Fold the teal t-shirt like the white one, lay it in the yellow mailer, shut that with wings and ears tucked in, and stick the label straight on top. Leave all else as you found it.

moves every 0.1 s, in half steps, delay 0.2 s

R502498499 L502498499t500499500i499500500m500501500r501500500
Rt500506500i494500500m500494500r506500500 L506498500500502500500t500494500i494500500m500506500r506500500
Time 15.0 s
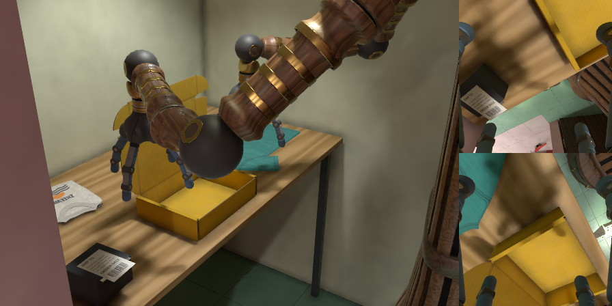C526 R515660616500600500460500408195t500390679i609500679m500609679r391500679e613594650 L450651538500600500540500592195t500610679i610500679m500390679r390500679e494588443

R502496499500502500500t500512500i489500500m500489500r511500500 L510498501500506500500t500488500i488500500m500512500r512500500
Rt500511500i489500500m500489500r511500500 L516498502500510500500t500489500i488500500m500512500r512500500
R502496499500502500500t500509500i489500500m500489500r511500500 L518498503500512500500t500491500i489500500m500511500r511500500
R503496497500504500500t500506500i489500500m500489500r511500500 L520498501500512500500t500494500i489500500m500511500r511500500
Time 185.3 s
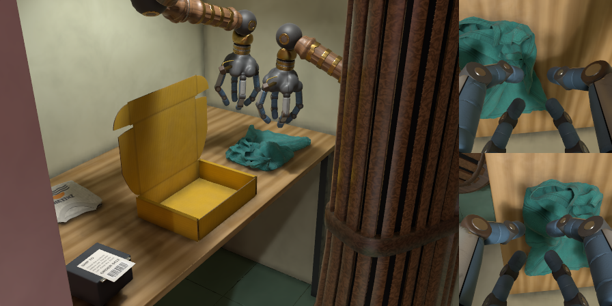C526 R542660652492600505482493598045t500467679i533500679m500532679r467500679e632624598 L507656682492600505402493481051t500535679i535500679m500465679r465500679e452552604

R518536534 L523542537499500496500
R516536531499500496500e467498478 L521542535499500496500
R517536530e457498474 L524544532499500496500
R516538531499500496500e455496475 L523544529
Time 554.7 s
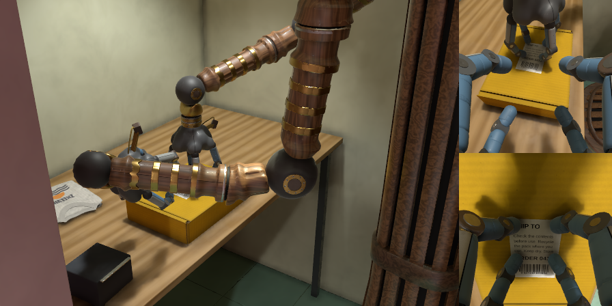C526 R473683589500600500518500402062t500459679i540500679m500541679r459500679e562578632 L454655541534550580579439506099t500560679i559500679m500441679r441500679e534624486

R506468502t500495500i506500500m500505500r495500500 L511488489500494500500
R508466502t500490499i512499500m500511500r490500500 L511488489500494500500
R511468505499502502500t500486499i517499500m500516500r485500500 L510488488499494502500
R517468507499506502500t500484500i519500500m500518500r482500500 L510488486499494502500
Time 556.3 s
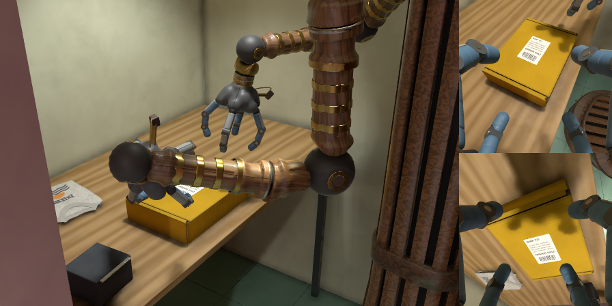C526 R503655606476597501471494404119t500430679i570500679m500569679r430500679e611583657 L463645525511554583575440529130t500575679i575500679m500425679r426500679e555624489

R535484518500516506500 L508494488500494500500
R523488513501512504500 L505494491
R512494508499506502500
L503498497500500500500
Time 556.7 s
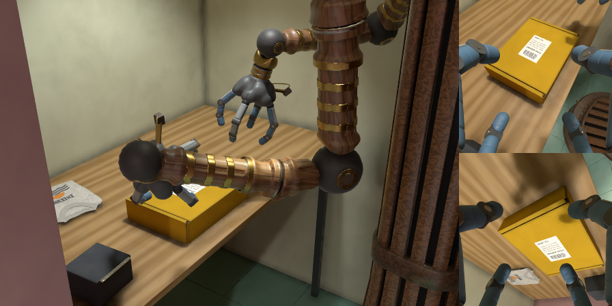C526 R510652610471596503460491409119t500430679i570500679m500569679r430500679e621585657 L464643522507554584573440533130t500575679i575500679m500425679r426500679e558623490

hold
R501498498
hold
hold
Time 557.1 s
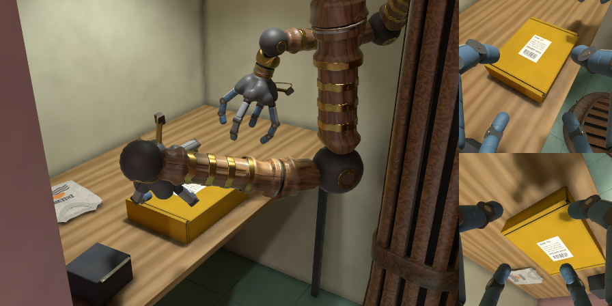C526 R511651611471596503459491409119t500430679i570500679m500569679r430500679e624585657 L464643522507554584573440533130t500575679i575500679m500425679r426500679e558623490

hold
L501500498
hold
hold
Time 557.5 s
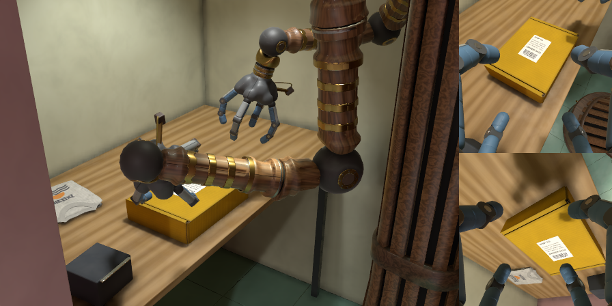C526 R511651611471596503459491409119t500430679i570500679m500569679r430500679e624585657 L464643522507554584573440533130t500575679i575500679m500425679r426500679e558623490

hold
hold
hold
hold
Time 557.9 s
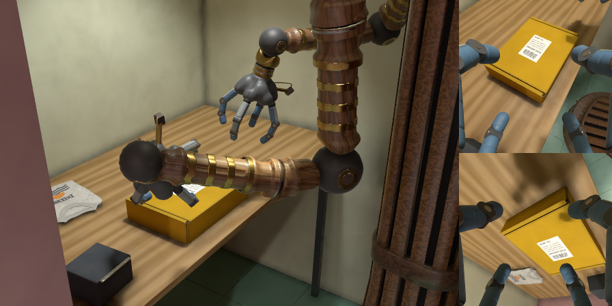C526 R511651611471596503459491409119t500430679i570500679m500569679r430500679e624585657 L464643522507554584573440533130t500575679i575500679m500425679r426500679e558623490

done
